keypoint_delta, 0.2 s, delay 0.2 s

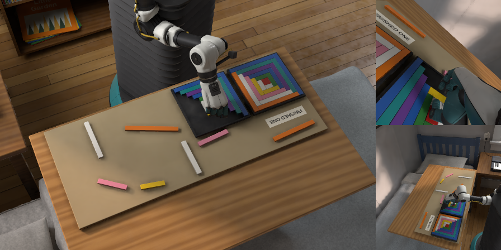R 167 1537 972, 0 100 0, 43 0 -90, 13, tips 18 27 107, 17 66 108, 6 43 74, -10 41 64, -22 39 58. Base. Camera 1563, 4 86 51, 100 -4 0

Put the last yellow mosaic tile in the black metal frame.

R494488492499500503502500494t500500501i500500500m500500500r500500502l501500502 B500500500
